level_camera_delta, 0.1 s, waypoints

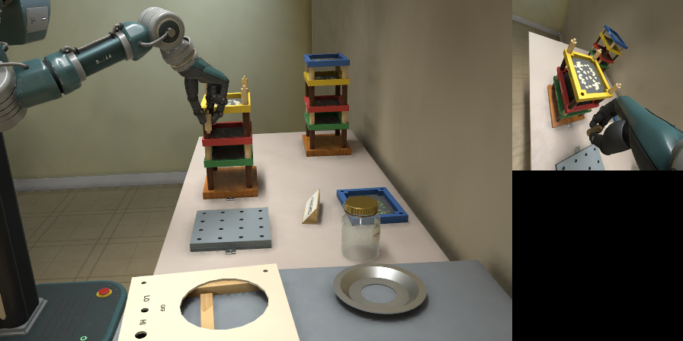R -119 251 1076, 0 100 0, 70 0 71, 6, tips 15 37 124, 24 57 126, 5 59 125, -10 43 56, -22 42 51. Base. Camera 469, -1 33 94, 100 4 0

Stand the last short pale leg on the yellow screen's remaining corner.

R493453561500500499494t503518493i498490496m500493497r500501500l501499501 B500500500
